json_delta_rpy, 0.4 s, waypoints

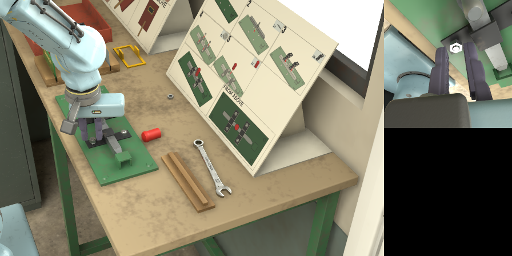R 335 181 954, 0 1 -100, 93 -37 0, 17. Camera 111 -741 1667, 36 72 -60, 90 -43 2

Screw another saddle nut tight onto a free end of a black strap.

{"arm": {"position": {"x": 0.8, "y": -5.7, "z": -5.0}, "rotation": {"roll": -0.4, "pitch": -0.2, "yaw": 43.0}}}
